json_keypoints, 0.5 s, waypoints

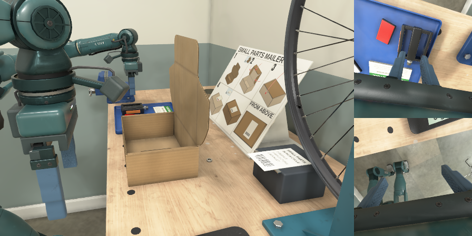R 352 -328 159, 0 0 -100, 0 -100 0, 110. L 501 386 94, 0 0 -100, -1 100 0, 31. Base. Camera 431 -673 373, 22 91 -36, 97 -24 0
{"right": {"points": [351.5, -327.7, 279.1, 351.5, -262.6, 159.2, 351.5, -392.6, 159.1]}, "left": {"points": [501.0, 386.3, 213.5, 501.1, 411.3, 93.4, 501.6, 360.6, 93.6]}, "base": [0.0, 0.0, 0.000]}

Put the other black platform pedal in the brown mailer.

{"right": {"points": [351.2, -327.9, 279.3, 351.3, -262.8, 159.3, 351.3, -392.8, 159.3]}, "left": {"points": [501.4, 387.8, 143.7, 501.6, 413.6, 23.7, 502.1, 361.6, 23.8]}, "base": [-0.1, 0.0, 0.000]}
